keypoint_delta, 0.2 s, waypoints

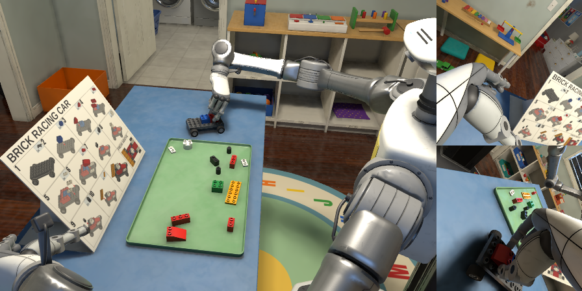R -4 646 1147, -37 92 -10, 27 0 -96, 18, tips 15 27 134, 16 74 135, 7 49 68, -11 47 60. L -275 464 407, 2 40 92, 96 -26 9, 104, tips 9 10 133, 25 -112 135, 6 -113 135, -11 -113 131. Camera 1459, 1 56 83, 100 -2 0

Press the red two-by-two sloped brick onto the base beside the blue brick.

R500500500498500507502500493t499495500i500504500m500499506r500499506 L500500500500501500500500500
